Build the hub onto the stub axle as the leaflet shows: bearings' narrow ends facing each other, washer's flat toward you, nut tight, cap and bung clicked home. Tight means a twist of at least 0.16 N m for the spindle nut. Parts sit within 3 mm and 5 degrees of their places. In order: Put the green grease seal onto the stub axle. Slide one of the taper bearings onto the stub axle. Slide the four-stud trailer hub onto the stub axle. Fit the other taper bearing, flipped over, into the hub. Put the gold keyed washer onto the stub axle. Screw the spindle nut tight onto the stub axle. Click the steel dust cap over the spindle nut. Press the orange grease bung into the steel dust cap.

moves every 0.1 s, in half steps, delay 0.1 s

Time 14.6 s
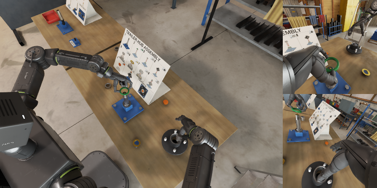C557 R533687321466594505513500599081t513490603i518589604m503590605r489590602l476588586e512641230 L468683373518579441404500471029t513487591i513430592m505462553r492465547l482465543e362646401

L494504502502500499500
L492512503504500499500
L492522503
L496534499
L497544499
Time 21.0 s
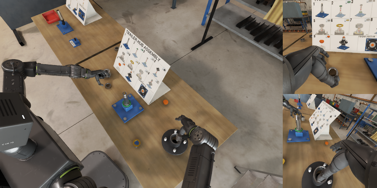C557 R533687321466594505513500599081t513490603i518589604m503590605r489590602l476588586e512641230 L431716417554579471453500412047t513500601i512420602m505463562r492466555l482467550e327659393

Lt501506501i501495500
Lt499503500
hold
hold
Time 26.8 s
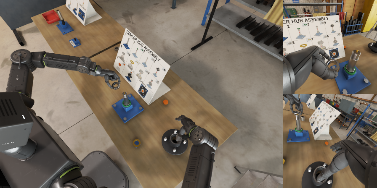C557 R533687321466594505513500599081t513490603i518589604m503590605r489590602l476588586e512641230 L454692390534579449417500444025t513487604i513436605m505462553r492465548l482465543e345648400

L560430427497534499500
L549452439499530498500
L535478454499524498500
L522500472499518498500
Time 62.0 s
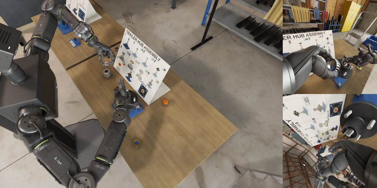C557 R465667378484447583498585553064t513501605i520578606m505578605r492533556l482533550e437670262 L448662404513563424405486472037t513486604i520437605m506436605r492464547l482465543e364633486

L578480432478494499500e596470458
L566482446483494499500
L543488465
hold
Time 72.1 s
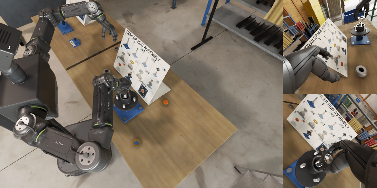C557 R468681373500600500569500572038t512513605i520564605m505563604r492536547l482535542e451643280 L439677471489594467405501533061t513497605i520424606m505424605r492466556l482467550e349647490

R499532498
R499536498
R497536497
R497532497
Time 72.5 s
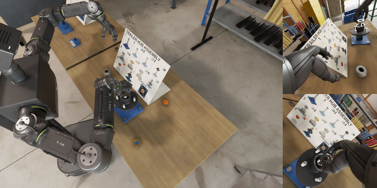C557 R468686373500600499569501572038t512513605i520564605m505563604r492536547l482535542e451646280 L439677471489594467405501533061t513497605i520424606m505424605r492466556l482467550e349647490

R497524497
R499518498
R499512498
hold
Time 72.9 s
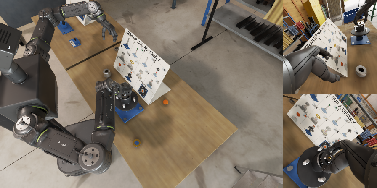C557 R468691373500600499570501572038t512513605i520564605m505564604r492536547l482535542e451648280 L439677471489594467405501533061t513497605i520424606m505424605r492466556l482467550e349647490

hold
hold
Rt501508499i499496499m500497499
Rt500499500i500500501m500499500
Ri500501500m500501500
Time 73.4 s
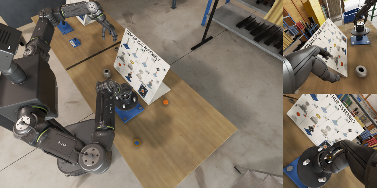C557 R468691373500600500570500572039t512512605i520564605m505564604r492536547l482535542e451649280 L439677471489594467405501533061t513497605i520424606m505424605r492466556l482467550e349647490

Rt500499500i500502500m500502500
Rt500499500i500503500m500503500
Rt500498500i500504500m500503500
Rt500492499i500511500m500508500r500500502l500499503
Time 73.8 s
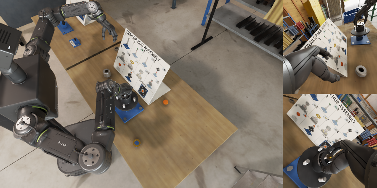C557 R468691373500600500570500572043t512510605i520565605m505566605r492536547l482535542e451649280 L439677471489594467405501533061t513497605i520424606m505424605r492466556l482467550e349647490

Rt500493500i499513500r500499503l500499502
Rt500495500i499512500m500506501r500498506l501498505
Rt500499500i500502500m500504501r500499504l501498503
Ri500498500l501499504
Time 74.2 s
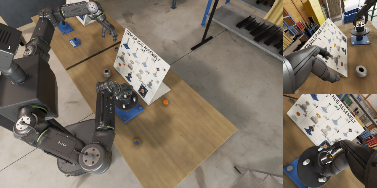C557 R468691373500600499570501572060t512503605i520578605m505574605r492534551l482534546e451649280 L439677471489594467405500533061t513497605i520424606m505424605r492466556l482467550e349647490

Rr500500502l500500503
Ri500498500
hold
Rr500500502
hold
R499494496
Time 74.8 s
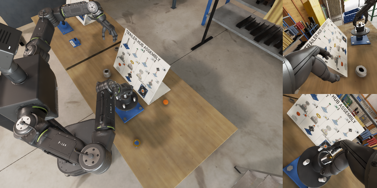C557 R468691373500600499570501572058t512504604i520575605m505575605r492534554l482533550e451649280 L439677471489594467405501533061t513497605i520424606m505424605r492466556l482467550e349647490

R499474496
R499456492502498499500
R506458466502490499500e482484464
R514478434500478500500e465498432
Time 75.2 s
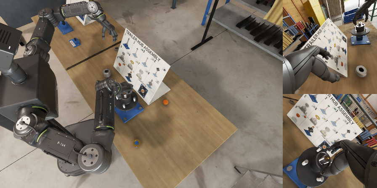C557 R468686372500600500568500573058t512504604i520575605m505575605r492534555l482533550e450647279 L439677472489594467405501533061t513497605i520424606m505424605r492466556l482467550e349647490

R523510404500468500500e447512410
R527538386500460500500
R530554380500458500500
R530560380500456500500
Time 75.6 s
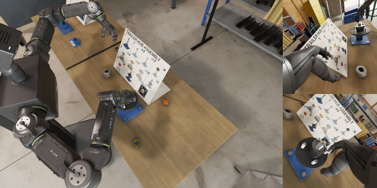C557 R472689358500600500555500584058t512504604i520575605m505575605r492534555l482533550e444648267 L439677471489594467405501533061t513497605i520424606m505424605r492466556l482467550e349648490

R528564381500456500500
R528566381500456500500
R528566381500456500500
R529568383500456500500
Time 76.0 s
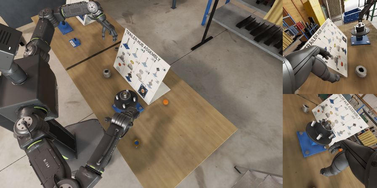C557 R477701336500600500529500596058t512504604i520575605m505575605r492534555l482533550e430655252 L439677471489594467405501533061t513497605i520424606m505424605r492466556l482467550e349648490

R527566390499458498500e472514480
R523566404499460498500e486510490
R517564429499466498500
R508562455499472498500
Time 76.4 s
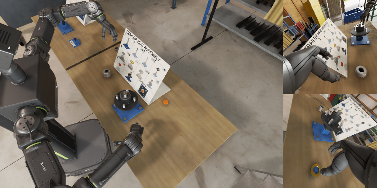C557 R482712319500600500507500600058t512504604i520575605m505575605r492534555l482533550e426657249 L439677471489594467405501533061t513497605i520424606m505424605r492466556l482467550e349647490

R503544478
hold
R499506496498496501500
R497500499
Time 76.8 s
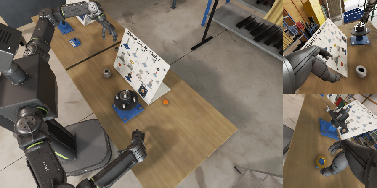C557 R482718316500600500499500600058t512504604i520575605m505575605r492534555l482533550e427659250 L439677471489594467405500533061t513497605i520424606m505424605r492466556l482467550e349647490

hold
hold
R501524504
R500548506
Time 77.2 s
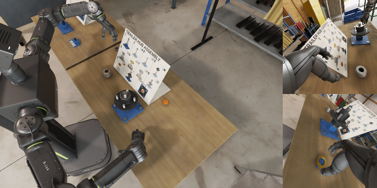C557 R482718316500600500498500600058t512504604i520575605m505575605r492534555l482533550e427659250 L439677471489594467405500533061t513497605i520424606m505424605r492466556l482467550e349647490

R500560506
R499552503499502498500
R498532501
hold
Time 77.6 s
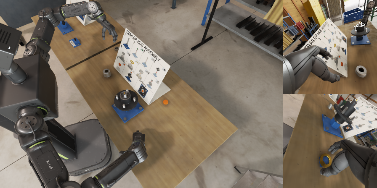C557 R483728317500600499499501600058t512504604i520575605m505575605r492534555l482533550e429662252 L439677471489594467405500533061t513497605i520424606m505424605r492466556l482467550e349647490

R497504499
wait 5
R498498501
hold
hold
Rt500506500i500495500m500495500
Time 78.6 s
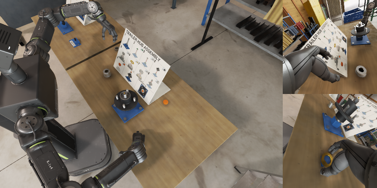C557 R483728317500600499499501600058t512504604i520575605m505575605r492534555l482533550e429662252 L439677471489594467405500533061t513497605i520424606m505424605r492466556l482467550e349647490

hold
Ri500495500m500495500
Rt500505500i500495500m500495500
Rt500505500i500495500m500495500
Ri500495500m500495500
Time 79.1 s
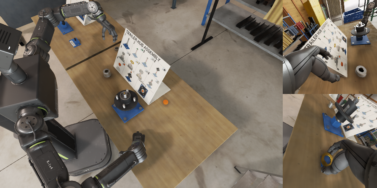C557 R483728317500600499499501600045t512510604i520568605m505568605r492534555l482533550e429662252 L439677471489594467405500533061t513497605i520424606m505424605r492466556l482467550e349647490

Rt500499500i500495500m500495500
Ri500495500m500495500
Ri500495500m500495500
Ri500495500m500495500
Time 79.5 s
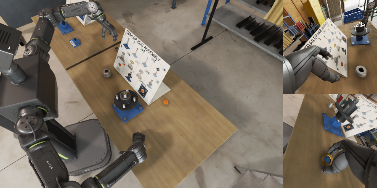C557 R483728317500600499499501600040t512510604i520563605m505563606r492534555l482533550e429662252 L439677471489594467405500533061t513497605i520424606m505424605r492466556l482467550e349647490

Ri500501500m500494500
Rt501509500i499498500m500497499
Rt502521497i499493498m500494497r500500498l500500498
Rt502525495i499489497m500492496
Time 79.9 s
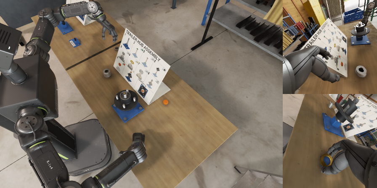C557 R483728317500600499499501600037t513511605i520561605m505560606r492534555l482533549e429662252 L439677471489594467405500533061t513497605i520424606m505424605r492466556l482467550e349647490

R498490501t501519497i499491498m500492497r500500497l501500498
R498474501t501521496i499489498m500490497l501500498
R497452505502502499500r500500498
R496432512502508499500t501522495i498488497r500500498l500500498
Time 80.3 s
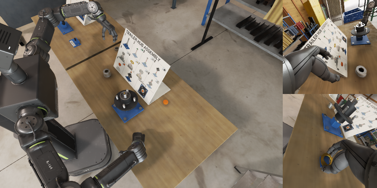C557 R482726317500600499499501600036t512512604i520561605m505560605r492534552l483533547e429662252 L439677471489594467405500533061t513497605i520424606m505424605r492466556l482467550e349647490

R492416528500516500500m500489496r499500498l500500498
R485406549500524500500t502523495r499500498
R480402572500528500500t503526494i498487497m500488496r500500498l500500498e507470502
R473406591500532500500t503529492i498485496m500487495r500501498
